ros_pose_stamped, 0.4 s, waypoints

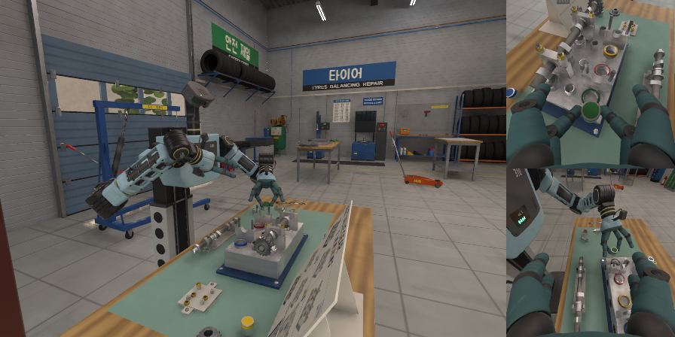R 323 -233 303, 4 88 -48, 100 -2 5, 112, tips 19 -66 131, 19 66 131, -19 66 131, -19 -66 131. L 442 -52 149, 27 -68 -68, -93 -37 0, 112, tips 19 66 131, 19 -64 132, -19 -20 132, -19 21 133. Base. Camera 812 -1007 463, -40 90 -17, 91 41 -1
right_pose: {position: {x: 0.3232, y: -0.2332, z: 0.3028}, orientation: {x: -0.605, y: -0.610, z: -0.379, w: 0.344}}
right_gripper: {position: 0.1117}
right_thumb: {thumb_x: 0.0186, thumb_y: -0.0659, thumb_z: 0.1312}
right_index: {index_x: 0.0186, index_y: 0.0657, index_z: 0.1312}
right_middle: {middle_x: -0.0186, middle_y: 0.0657, middle_z: 0.1312}
right_ring: {ring_x: -0.0186, ring_y: -0.0657, ring_z: 0.1312}
left_pose: {position: {x: 0.4420, y: -0.0516, z: 0.1495}, orientation: {x: 0.761, y: -0.513, z: 0.329, w: 0.223}}
left_gripper: {position: 0.1117}
left_thumb: {thumb_x: 0.0186, thumb_y: 0.0662, thumb_z: 0.1310}
left_index: {index_x: 0.0186, index_y: -0.0641, index_z: 0.1315}
left_middle: {middle_x: -0.0186, middle_y: -0.0198, middle_z: 0.1323}
left_ring: {ring_x: -0.0186, ring_y: 0.0207, ring_z: 0.1326}
base: {forward: 0.0000, left: 0.0000, turn_left: 0.000}

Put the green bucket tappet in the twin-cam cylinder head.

right_pose: {position: {x: 0.3235, y: -0.2336, z: 0.3026}, orientation: {x: -0.604, y: -0.611, z: -0.379, w: 0.343}}
left_pose: {position: {x: 0.4556, y: -0.0858, z: 0.1323}, orientation: {x: 0.775, y: -0.523, z: 0.292, w: 0.199}}
left_middle: {middle_x: -0.0186, middle_y: -0.0039, middle_z: 0.1267}
left_ring: {ring_x: -0.0186, ring_y: 0.0039, ring_z: 0.1272}
base: {forward: -0.0002, left: 0.0000, turn_left: 0.000}
